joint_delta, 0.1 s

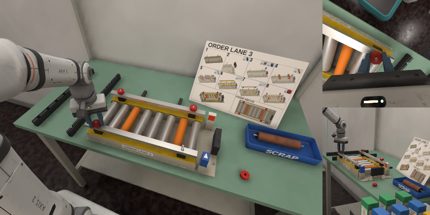R joints -25 -2 127 0 54 167, 378 145 104, 0 0 -100, -61 79 0, 29. Torso joints 387. Base. Camera 68 -235 616, 66 25 -71, 36 -93 1

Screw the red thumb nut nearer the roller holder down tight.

R500500500500500499515
